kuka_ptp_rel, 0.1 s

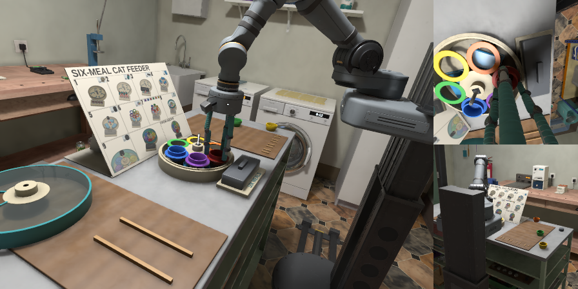R joints -49 16 49 105 -8 30 86, 480 319 70, 0 0 -100, -88 -48 0, 56. Torso joints 880. Base. Camera 218 1019 409, 33 -86 -39, -90 -41 13

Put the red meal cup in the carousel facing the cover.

PTP_REL {A1 0.19, A2 -0.08, A3 0.10, A4 -0.11, A5 0.48, A6 0.08, A7 -0.58}
GRIP(65.9)
